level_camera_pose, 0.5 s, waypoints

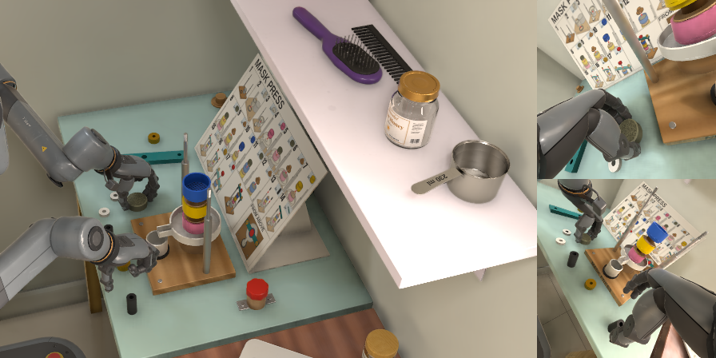R -184 1268 1061, 0 100 0, 72 0 69, 69, tips 16 4 124, 27 89 125, 6 89 125, -13 40 67. L -197 1338 1342, 0 100 0, -77 0 -63, 42, tips 17 -16 124, 26 -74 125, 6 -75 125, -13 -40 66. Base. Camera 1350, 5 68 73, 100 -8 0
R454817515500600500572500569069t500500500i500500500m500500500r500500500 L451835585500600500423500437042t500500500i500500500m500500500r500500500 B500500500

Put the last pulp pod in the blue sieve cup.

Ri500499500 L451835585500600500423500437027t500493499i500504500m500503499r500500497
